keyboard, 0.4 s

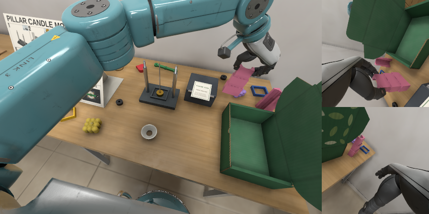R 548 365 142, 0 100 0, 22 0 98, 96, tips 15 -12 123, 21 106 124, 4 106 125. L 280 270 349, 11 90 42, -93 -6 37, 40, tips 15 -18 124, 21 -73 125, 4 -73 125. Base. Head 12 54. Camera 455, 0 81 59, 100 0 0

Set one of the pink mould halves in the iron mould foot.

L> a81 r19 k3 e2 j1 x14
